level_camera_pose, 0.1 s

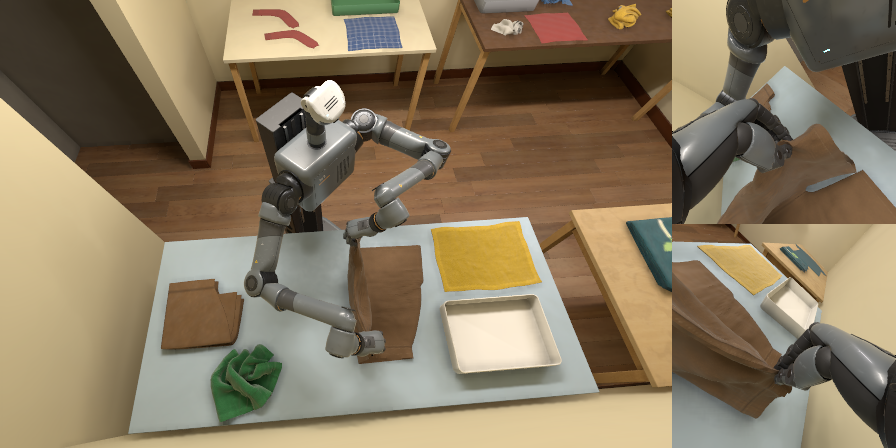R 112 1143 153, 1 100 -1, 99 -1 11, 0, tips 15 39 125, 24 52 125, 6 51 126, -13 48 121. L 70 1038 499, -1 100 0, 100 1 1, 0, tips 18 -44 121, 25 -59 125, 6 -57 124, -13 -52 121. Base. Camera 1329, 0 88 47, 100 0 0
R528786288501600499599499511000t500500500i500500500m500500500r500500500 L518759375499600500600501501000t500500500i500500500m500500500r500500500 B500500500

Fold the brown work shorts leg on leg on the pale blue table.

R526785287500600499600500510000t507539480i498476488m500488493r500500499 L517759375499600500600501501000t503477489i498520492m500508496
